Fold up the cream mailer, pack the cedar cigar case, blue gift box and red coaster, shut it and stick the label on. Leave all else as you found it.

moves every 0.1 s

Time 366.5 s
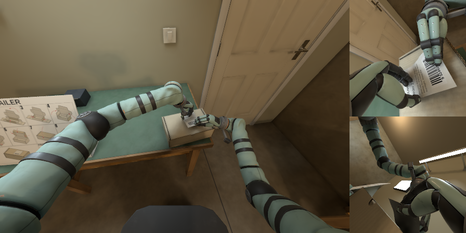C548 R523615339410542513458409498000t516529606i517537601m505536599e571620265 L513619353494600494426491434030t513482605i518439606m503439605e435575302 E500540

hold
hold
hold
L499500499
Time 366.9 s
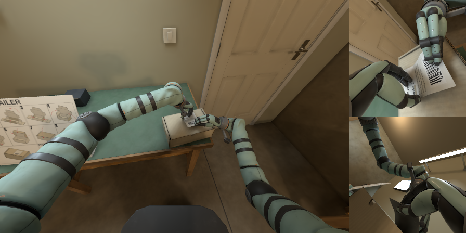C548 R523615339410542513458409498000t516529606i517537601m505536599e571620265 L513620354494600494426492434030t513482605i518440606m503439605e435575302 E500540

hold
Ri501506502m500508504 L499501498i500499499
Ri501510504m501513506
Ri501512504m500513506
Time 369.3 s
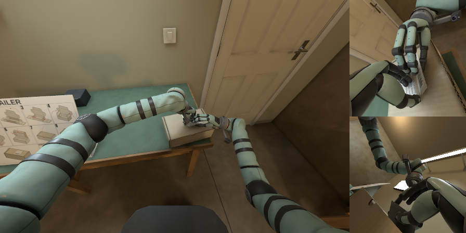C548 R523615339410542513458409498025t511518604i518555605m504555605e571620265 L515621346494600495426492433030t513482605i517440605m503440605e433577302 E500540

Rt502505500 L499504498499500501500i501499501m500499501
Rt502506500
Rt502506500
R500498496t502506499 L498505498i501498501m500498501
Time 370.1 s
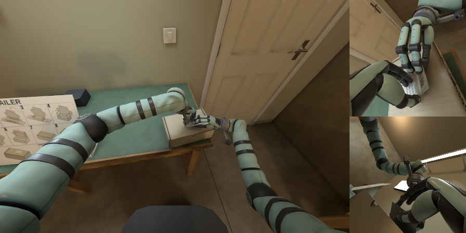C548 R524615337410542513458409498024t510519605i518555605m504555605e571621263 L515621346494600495426492433029t513482605i518441605m504441605e433577301 E500540

R502497493501500500500t505509498
R502497493t506511498 Li500495501m500496502
R502497493t507511498
R502497493t507511498 Li500494501
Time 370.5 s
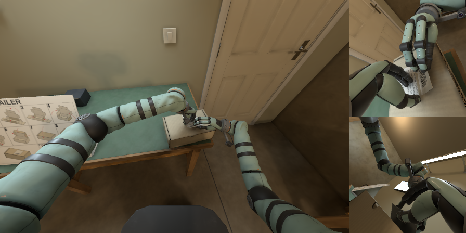C548 R524615335410542513458409497023t510520605i518555605m504555605e572622261 L515620346494600495426492434028t513482605i518441605m504441605e433577302 E500540

R502497493 L498505500m499495502
R502497494t507512497 Li499494501
Rt508512497 Li499493501m499494502
hold
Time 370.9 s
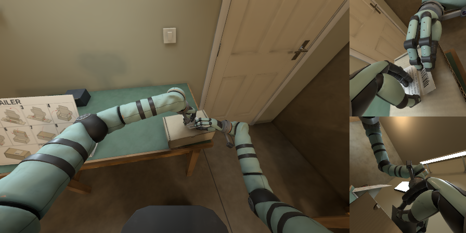C548 R525615333410542513458409497021t511522605i518555605m504555605e572623259 L515620346494600495426492434029t513482605i518441605m503441605e433576302 E500540

R501497498 Lm500493502
Rt507509497 Li499493501
R501498495500501500500t498497501 Li499493501
R503498489499502500500t495493502
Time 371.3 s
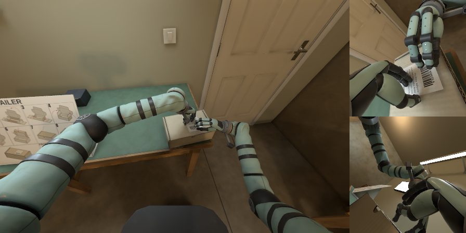C548 R525615333410542514458409497012t518531602i518555605m504555605e573624259 L515620346494600495426492434030t513482605i518440605m503440605e434577302 E500540

R504499484499504499500t495493502
R504500482498508498500 Lm500494502
R503502483496512496500e505510466
R502505487494516493500e504508464
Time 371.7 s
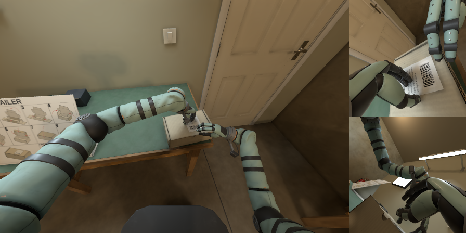C548 R527615326414546523454411506019t513524604i518555605m504555605e574628246 L515620346494600495426492434030t513482605i518440605m503439605e434577302 E500540

R502506490493518491500t500499500e502506464
R501506491492519491500e504504465
R501507491492520491500e500503466 Lm501494502
R501506491493519491500e501501468 Li500493501
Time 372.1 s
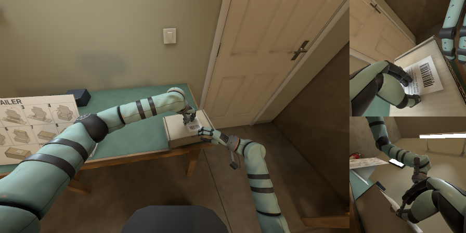C548 R528618322429559538447420528020t513523604i518555605m504555605e575630231 L515620346494600495426492434030t513482605i518440605m503439605e434577302 E500540

R501508492494517492500e500500473
R501512494495514493500e497501478
R500516498497509496500e501500486
R499519502e503499494
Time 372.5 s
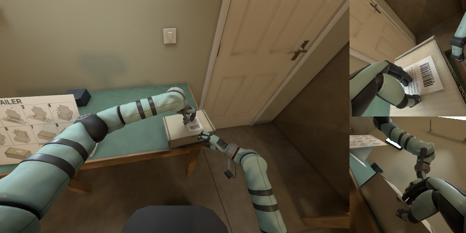C548 R529625320447570548448429547020t513523604i518555605m504555605e575630221 L515620347494600495426492433030t513482605i518439606m504439605e434577303 E500540

R499516505
R499508507
R499502505 Li499493500m500494502
hold
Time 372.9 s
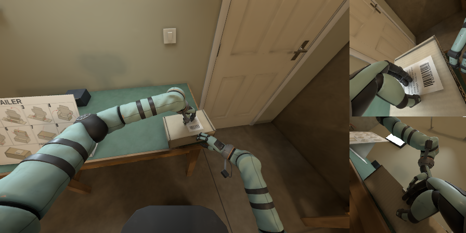C548 R528629322447570548448429548020t513523604i518555605m504555605e575630222 L515620347494600495426492433030t513482605i518439605m504439605e434577302 E500540

hold
Rm500501501
Li500495501
hold
R500499501 Li500496501
R500500501m499501500 Li501496501
R500500501
R500500501 Li501497501m499494502
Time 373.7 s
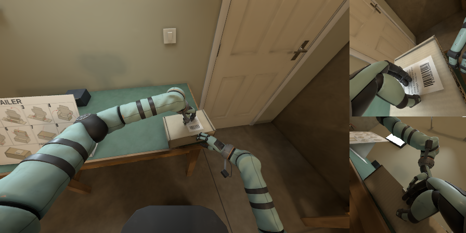C548 R528629322447570548448429547020t513523604i518555605m503555605e575630222 L515620347494600495426492433031t513482605i517438605m504439605e434577303 E500540

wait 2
Rm500501501 L499505499i501498501
L500505495
L501504491i501498500
L503504486498501501500i501499500m500496501
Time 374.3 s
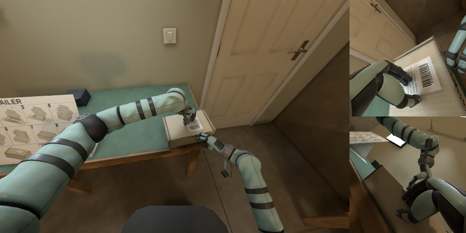C548 R529629322447570548448429547019t513523604i518555605m504555605e575630222 L515620345494600495426492433033t513482605i518437606m502436606e433577302 E500540

L504503484498502501500i501501500m501498501
Rm499502500 L504503482m501499501
L504503482499502501500i500502499m501500501
L503502483m501501501
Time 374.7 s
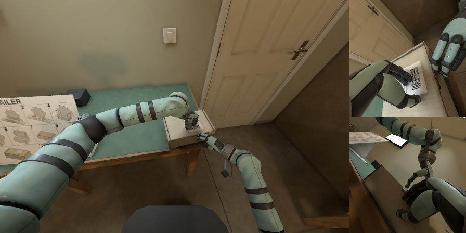C548 R528629322447570548448429547019t513523604i518555605m504555605e575630222 L517620338493600495425492435033t513482605i518438606m503436606e432577302 E500540

L503502484498502501500i499502499m501501501
Rm499503501 L503502486m501501501
L502503488m501501501
L501502493
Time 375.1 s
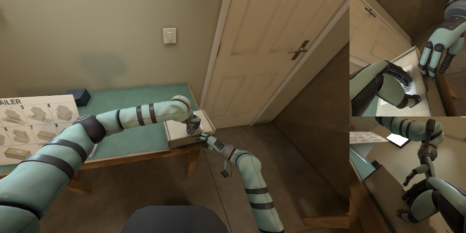C548 R528630322447570548448429547020t513523604i518555605m503555605e575630222 L518621332493600494424491436031t513482605i518439605m504439606e432578302 E500540

hold
Lm500500501
hold
R500498500t500496500i500504500m499507501 L499500497t500504500i500496500m500496500
R502491498t500491500i500509500m499514500 L499493495t500509500i500491501m500489500
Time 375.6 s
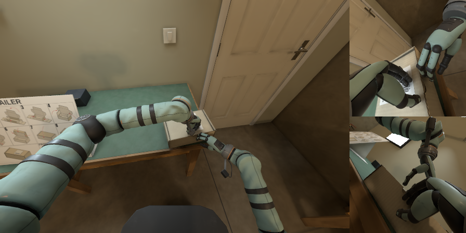C548 R528629322447570548448429547021t513522604i518556605m503556605e575630221 L518620332492600494424490436031t513483605i517439605m504439606e432577301 E500540

R505482496t500486500i500514500m500520499 L497484492t500514500i500486501m501484500
R513474494t500483500i500516500m500517499 L489475488t500512500i500489500m500487499
R522470495m501511499 L480470485m500494499
R532472498m501503500e527491506 L471471483
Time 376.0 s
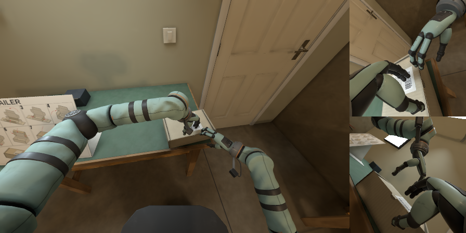C548 R535619320448571548448429548057t513506605i518573605m503577605e582628222 L514611327492600494424490436059t513496605i518425605m504423605e426572302 E500540

R538476501500500500500m501499501e528489506 L465475483m500501500
R539478502e530487506 L462477483
R537479503m500499500e527486505 L464479484
R528483502e519489504 L472484488
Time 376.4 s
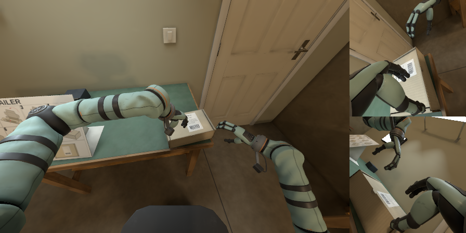C548 R552610321448571547448429548060t513503604i518575605m504576605e595622224 L499601320493600494424491436061t513497605i518425605m504424605e411565299 E500540

R518489501 L482488492
R509495500 L491494495
hold
hold
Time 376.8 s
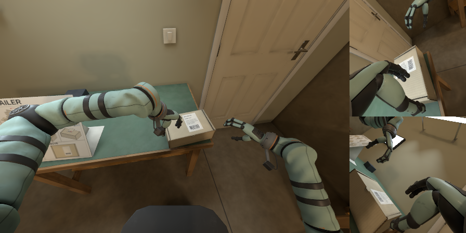C548 R557607322448571548448429548060t513503604i518575605m504576605e599620225 L494599318492600494424490436061t513497605i518425605m504424605e406563297 E500540

hold
L499498499
hold
R498498498
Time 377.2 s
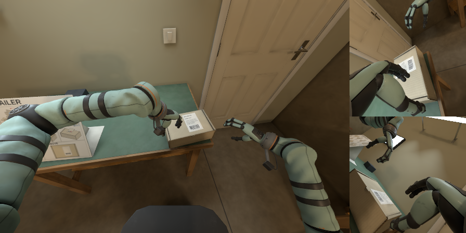C548 R557607322448571548448429548060t513503604i518575605m504576605e599620225 L494599318492599493424490436061t513497605i518425605m504424605e406563297 E500540

L499499499
R499499498
hold
hold
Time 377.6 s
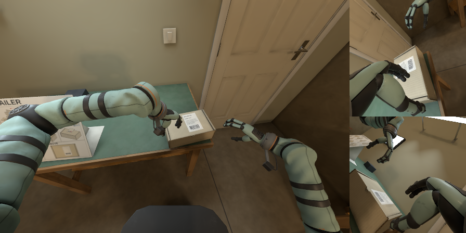C548 R557607321448571548448429548060t513503604i518575605m504576605e599620224 L494599318492599493424490436061t513497605i518425605m504424605e406563297 E500540

hold
hold
hold
hold
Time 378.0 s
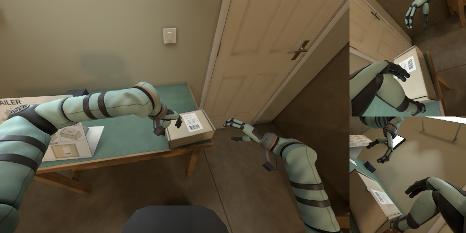C548 R557607321448571548448429548060t513503604i518575605m504576605e599620224 L494599318492599493424490436061t513497605i518425605m504424605e406563297 E500540

hold
hold
hold
hold
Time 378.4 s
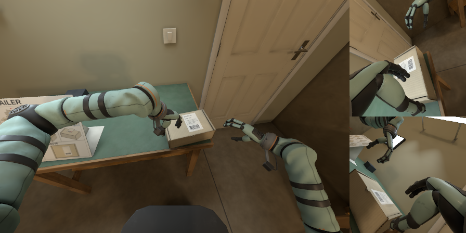C548 R557607321448571548448429548060t513503604i518575605m504576605e599620224 L494599318492599493424490436061t513497605i518425605m504424605e406563297 E500540

done
